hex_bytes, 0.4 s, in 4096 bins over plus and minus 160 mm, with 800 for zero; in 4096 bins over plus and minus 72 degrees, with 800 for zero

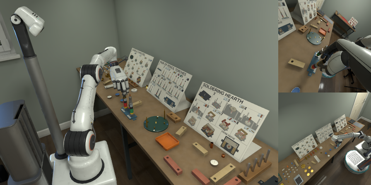R -157 661 1252, 0 100 1, 42 1 -91, 27, tips 21 42 176, 34 90 178, 9 91 178, -14 58 91, -31 56 84. Base. Camera 827, -3 48 88, 100 7 0

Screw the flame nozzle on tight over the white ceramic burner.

7FF80F8007FC800504CC4800800800800800800800800800800801810800800800800800800
